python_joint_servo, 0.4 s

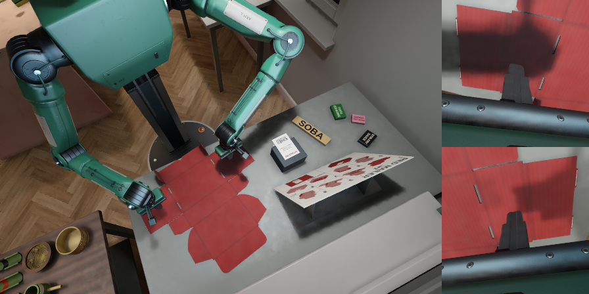R joints 5 25 -24 104 26 -96 27, 454 -247 72, 0 2 -100, 0 -100 -2, 0. L joints 68 32 -116 102 61 -58 82, 452 131 72, 0 -2 -100, -1 -100 2, 0. Torso joints 816. Base. Camera 839 -71 1049, -41 18 -89, 58 81 -10
right.servo_j([0.083, 0.442, -0.412, 1.814, 0.462, -1.683, 0.479])
right.gripper.move(0.000)
left.servo_j([1.191, 0.554, -2.025, 1.774, 1.057, -1.017, 1.433])
left.gripper.move(0.000)
torso.move(0.816)
base.move(0.000, 0.000, 0.000)

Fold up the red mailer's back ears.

right.servo_j([0.263, 0.408, -0.421, 1.543, 0.477, -1.618, 0.373])
left.servo_j([1.199, 0.518, -1.987, 1.514, 1.225, -0.971, 1.165])
